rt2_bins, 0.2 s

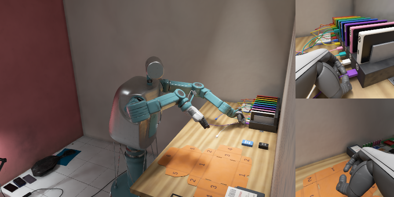R 548 -273 218, 54 31 -79, 49 -87 0, 3, tips 18 34 106, 18 60 108, 6 44 74. L 767 238 13, 61 -9 -79, -15 -99 0, 0, tips 17 -38 105, 19 -55 107, 6 -43 74. Base. Camera 655 -1454 804, -33 88 -34, 94 33 -5

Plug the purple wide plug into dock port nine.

0 128 128 128 128 128 128 246 128 128 128 128 128 128 128 128 128 130 128 128 128 128 134 255 128 128 128 128 127 129 128 128 128 128 128 128
